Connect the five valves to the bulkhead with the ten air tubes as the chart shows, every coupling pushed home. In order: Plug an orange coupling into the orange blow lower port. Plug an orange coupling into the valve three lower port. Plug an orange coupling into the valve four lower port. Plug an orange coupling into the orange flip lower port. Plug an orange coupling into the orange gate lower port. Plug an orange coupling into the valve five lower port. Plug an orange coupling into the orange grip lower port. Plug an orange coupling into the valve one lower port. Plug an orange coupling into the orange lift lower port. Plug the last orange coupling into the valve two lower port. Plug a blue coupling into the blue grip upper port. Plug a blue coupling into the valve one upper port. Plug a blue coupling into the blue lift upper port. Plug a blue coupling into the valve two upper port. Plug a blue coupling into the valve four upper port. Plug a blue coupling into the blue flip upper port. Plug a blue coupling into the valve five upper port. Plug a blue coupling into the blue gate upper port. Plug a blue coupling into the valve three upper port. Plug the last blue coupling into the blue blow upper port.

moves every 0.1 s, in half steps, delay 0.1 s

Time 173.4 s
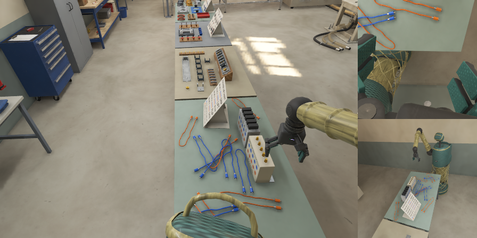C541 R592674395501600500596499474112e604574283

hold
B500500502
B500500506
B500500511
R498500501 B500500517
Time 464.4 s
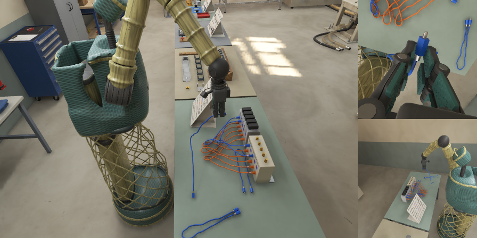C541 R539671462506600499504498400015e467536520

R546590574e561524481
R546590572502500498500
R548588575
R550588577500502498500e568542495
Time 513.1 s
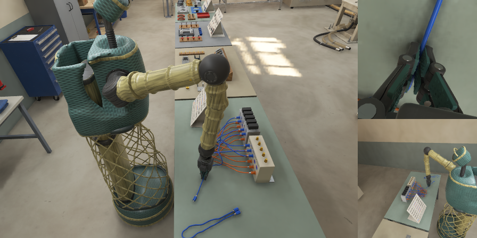C541 R523776448499600500407499537005e526599439

hold
hold
hold
hold
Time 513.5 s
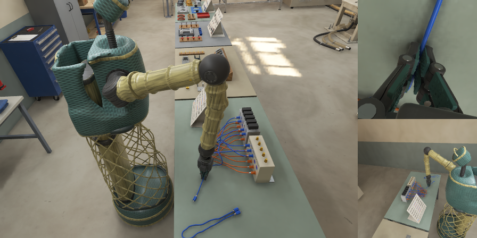C541 R523776448499600500407499537005e526599439

R500500500500500500519
hold
hold
hold
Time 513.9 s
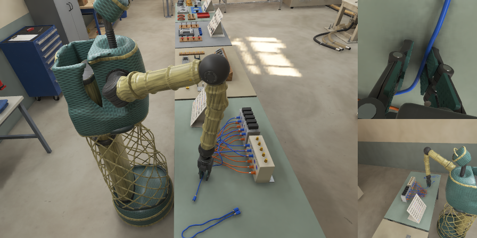C541 R523776448499600500407499537024e526599439

R498498498
R493498488500502500500
R489500471500506500500
R484500457500510500500
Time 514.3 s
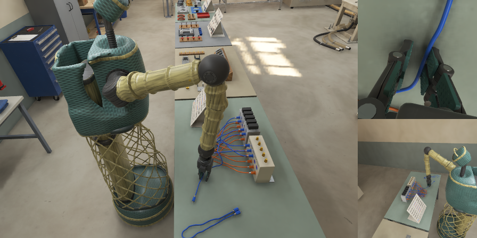C541 R522776445499600500408499539024e524599436

R481500449500510500500
R479500449500510500500
R478500451500510500500
R478500453500508500500
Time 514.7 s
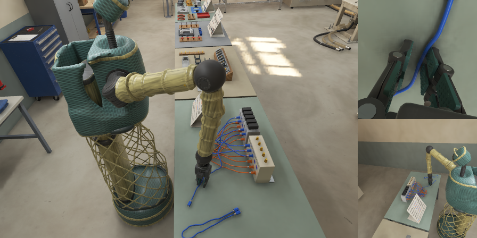C541 R518776434499600501411499546024e519599425

R480498459500508500500
R484498467
R489500481498504500500
R494500492
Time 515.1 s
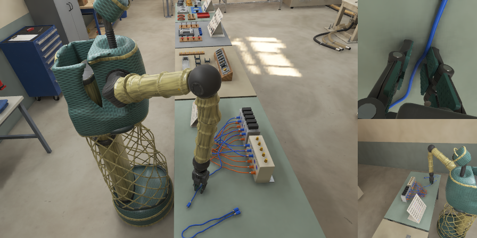C541 R514776427499600501413499550024e515599418

hold
hold
hold
R494500494500500500506
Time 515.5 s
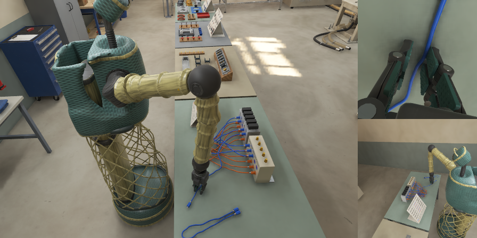C541 R514776426499600500414499550024e515599418

R487498483498500502500
R478498469496502502500
R472498461496504504500
R468498456494504504500
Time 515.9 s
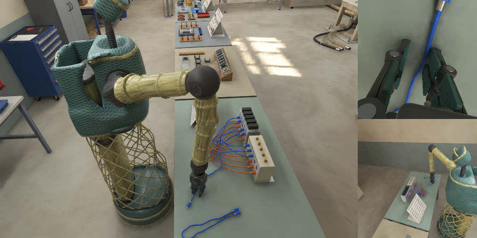C541 R510776420497600498414499552030e513599416

R472498459494502504500
R476500469
R483500477496502502500
R491498488
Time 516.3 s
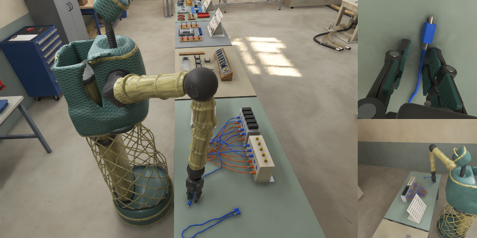C541 R505776413496600495415499553030e511599413

hold
hold
hold
hold
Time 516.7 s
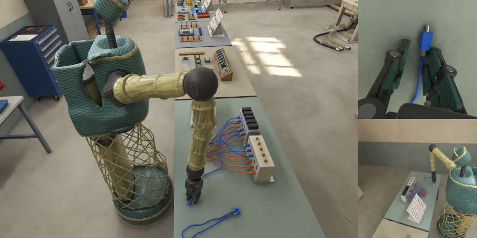C541 R505776412495600494415499553030e512599414

hold
R496500500500498500503
R494500496500496500500
R490500494500494500497
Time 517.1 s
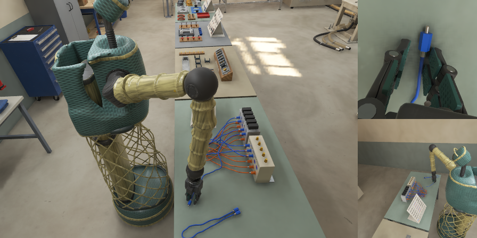C541 R504776412495600494415499552033e511599413

R490502494500494500500
R492502496
R496502498
hold
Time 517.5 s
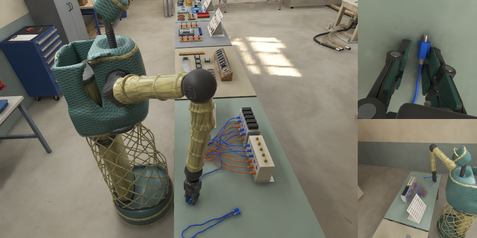C541 R503777411496600494413499550028e510599411

hold
R498502500
R498500502
R502500504
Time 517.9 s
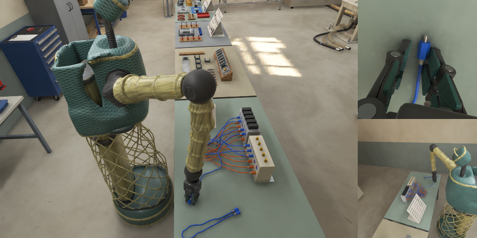C541 R503777411496600495413499550028e510599411

R502500506
R502500506
hold
hold
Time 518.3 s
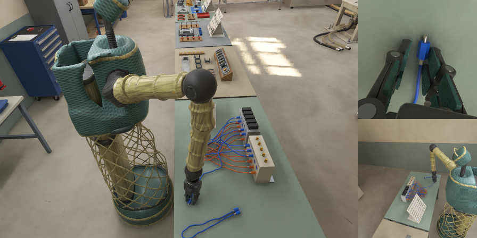C541 R503777411496600494413499550028e510599412

hold
R500500502500498500472
hold
hold
hold
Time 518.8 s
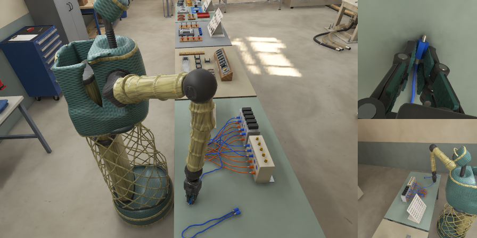C541 R503777411496600494413499549014e511600412

R500498500
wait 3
R500492502
R502480502500496500500
R508458508500484500500
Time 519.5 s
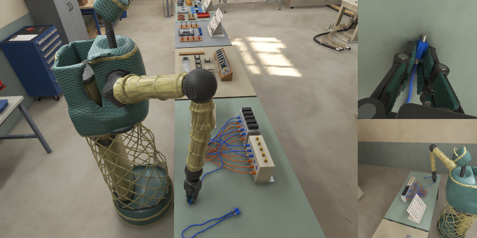C541 R503775411496600494413499549014e510597413

R515436515500472500500
R527416521500454500500
R537404528500440500500
R544400532500430502500
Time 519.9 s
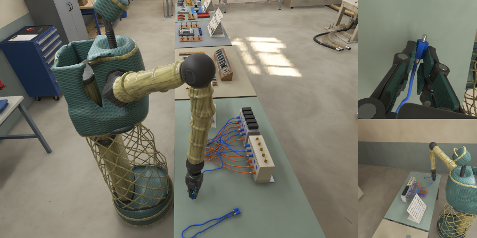C541 R507761414498600494403499523014e508581425

R550406537500426502500
R566426543500426500500
R582448552500426500500
R599470559500424500500
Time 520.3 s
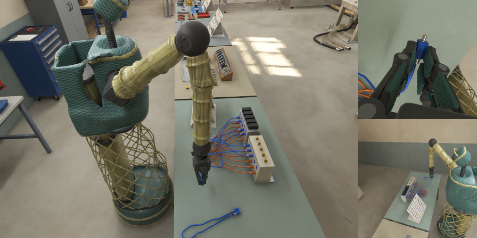C541 R520742423501600493405499469014e506566444

R611486566500424500500
R615494570502426500500
R617496570502426498500
R617496570502426498500e518518509
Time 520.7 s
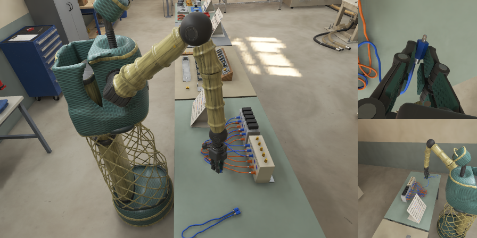C541 R543739437504600494437498422014e511567455

R615500568502426498500
R613508560502432498500
R606518549502442498500
R587536532500460498500
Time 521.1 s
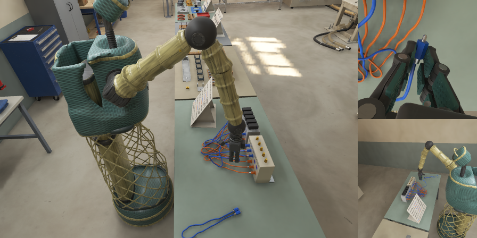C541 R568740451506600498485498401014e517575454

R565550517500476498500
R542552506502488498500
R520546499
R508532498
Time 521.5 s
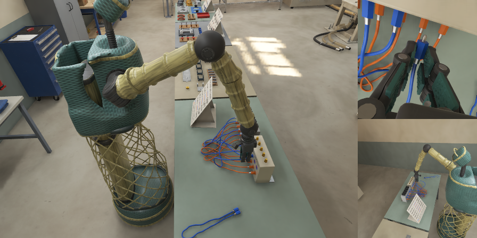C541 R581750455506600499502499400014e524586453

R502516500
R500506502
hold
hold
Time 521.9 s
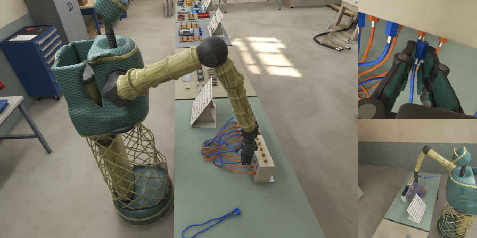C541 R582754455507600499502499400014e525588453

hold
hold
hold
R504498500
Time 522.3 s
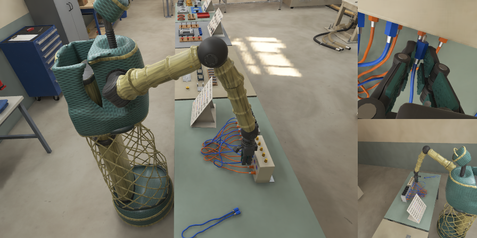C541 R582754455507600499502499400014e525588453

R508498500500500498500
R510498500
R510500500
R510500500
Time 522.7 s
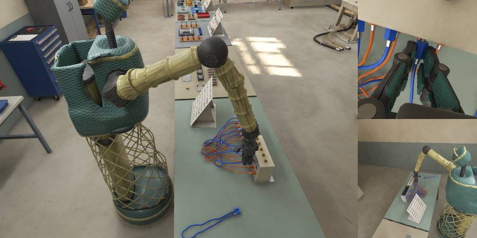C541 R584754455507600499502499400014e526589452

R510498500
R512498501
R514498501
R514498501
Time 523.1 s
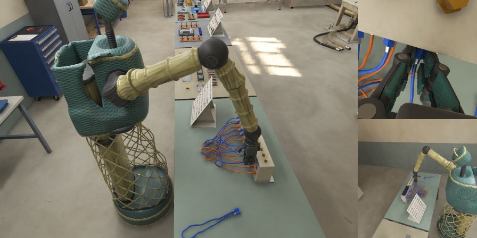C541 R586754455507600500502499400014e526590452

R516498499
R516498499
hold
hold
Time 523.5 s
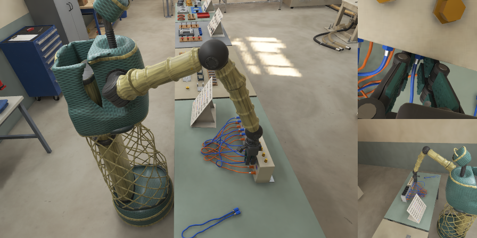C541 R587754455506600500502500400014e526591452

R502498500
R496500502
hold
hold
R496498500500500500514
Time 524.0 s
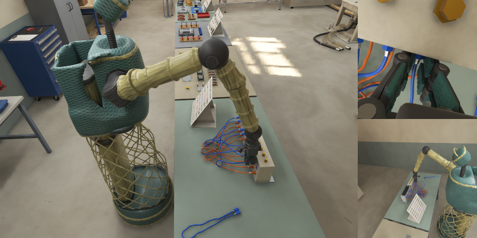C541 R587754455508600499502499400014e526590453

hold
hold
hold
hold
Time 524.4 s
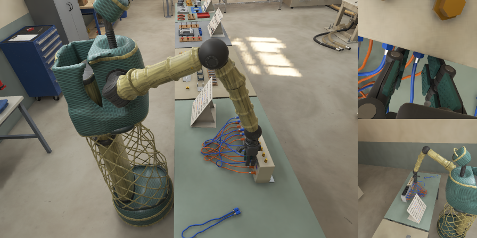C541 R586754455508600499502499400028e526590452

R498492502
R494482502
R488462495500498500500
R483444487500496500500
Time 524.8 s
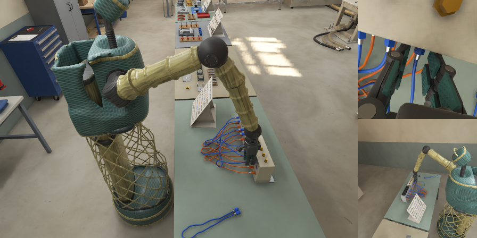C541 R585750454508600499502499400028e524586452

R473428471500492500500
R468422452500488502500
R463430430500484502500
R460446412500482500500
